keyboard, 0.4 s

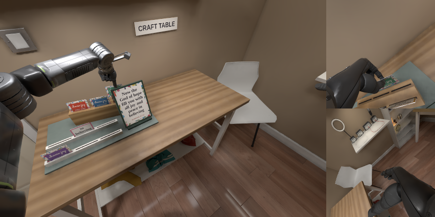R 395 185 228, -6 47 88, 89 42 -16, 96, tips 15 -12 123, 21 106 124, 4 106 125, -13 107 122, -28 104 102. L -269 377 605, 2 100 -2, 44 -3 -90, 0, tips 15 -41 123, 17 -53 125, 6 -45 63, -10 -43 56, -22 -42 51. Base. Camera 536, -1 67 74, 100 2 0

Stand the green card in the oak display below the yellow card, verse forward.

L> d20 f44 s1
